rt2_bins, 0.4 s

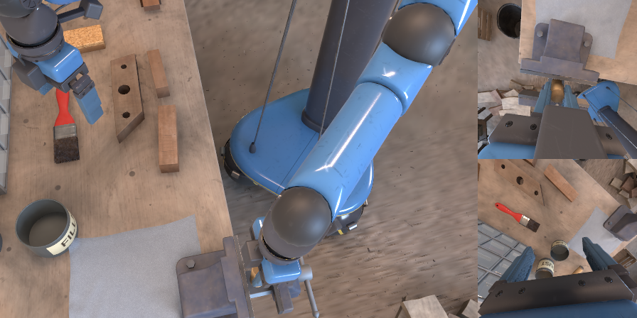R 683 -216 294, 0 0 -100, 0 100 0, 94. L 707 169 130, 14 -13 -98, -71 -71 0, 25. Camera 902 242 880, -41 -25 -87, -55 84 2

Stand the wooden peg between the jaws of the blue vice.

0 128 128 128 128 128 128 0 128 128 128 128 128 128 119
